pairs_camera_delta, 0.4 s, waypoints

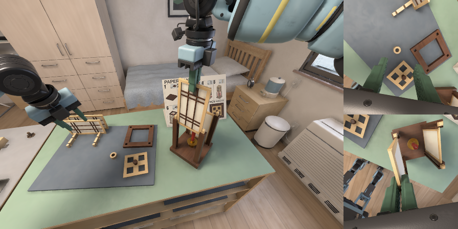R 68 -86 395, 1 75 66, 62 -52 58, 5. L -343 28 453, 0 55 83, 69 -60 40, 44. Base. Camera 608, 0 -75 -66

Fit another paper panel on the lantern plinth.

R: position x=+0 y=+102 z=+89 grip=-5 | L: position x=+0 y=+0 z=+0 | base forward=+0 left=+0 turn_left=+0.0
